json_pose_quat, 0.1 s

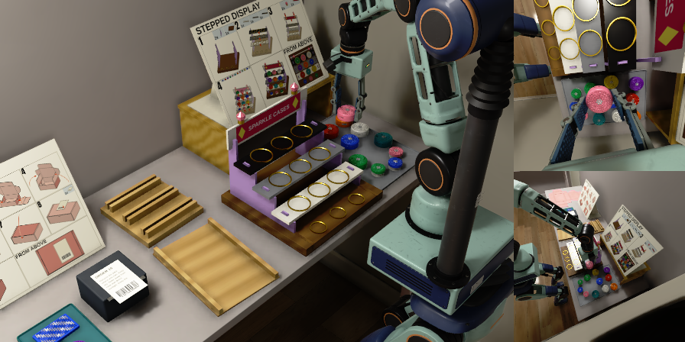R 449 -192 194, 0 -1 -100, 99 15 0, 53. Base. Camera -510 1113 1206, 56 -56 -61, -71 -70 -1
{"arm": {"position": [0.449, -0.192, 0.194], "rotation": [0.003, 0.650, 0.760, -0.004], "gripper": 0.053}, "base": [0.000, 0.000, 0.000]}

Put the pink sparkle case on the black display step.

{"arm": {"position": [0.456, -0.171, 0.202], "rotation": [0.001, 0.589, 0.808, -0.003], "gripper": 0.050}}
